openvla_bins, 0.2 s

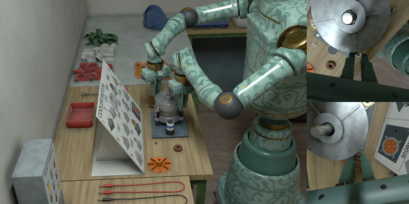R 10 -40 1620, 1 85 53, -90 25 -37, 14. L 118 14 1532, 0 84 54, 90 -24 37, 14. Base. Camera 946, -1 -85 -53

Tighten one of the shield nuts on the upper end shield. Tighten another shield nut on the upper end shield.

126 129 127 126 56 83 56 130 127 130 129 57 83 56 128 128 128
